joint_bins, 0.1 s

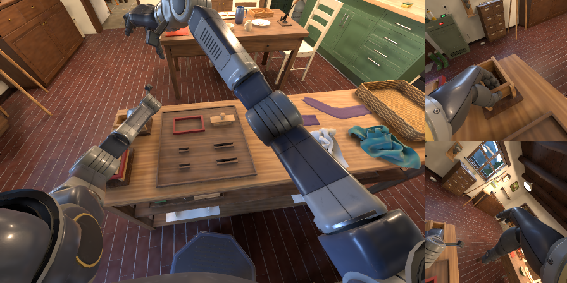R joints -25 91 -36 31 60 -50 -34, 633 281 454, 40 38 -84, 23 84 49, 96, tips 15 -12 123, 21 106 124, 4 106 125, -13 107 122, -28 104 102. L joints 32 57 -63 44 3 -75 121, 661 447 70, 41 10 -91, 13 -99 -5, 4, tips 18 -41 123, 21 -61 124, 4 -59 122, -10 -40 66, -21 -39 59. Torso joints 580. Base. Camera 108 10 672, 59 6 -80, 11 -99 0

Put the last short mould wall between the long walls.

128 128 128 128 128 128 128 255 128 128 128 128 128 128 128 128 128 128 128 128 128 128 128 128 128 128 128 128 128 128 8 128 132 129 128 126 128 128 126 128 128 128 128 128 128 128 128 128 128 128
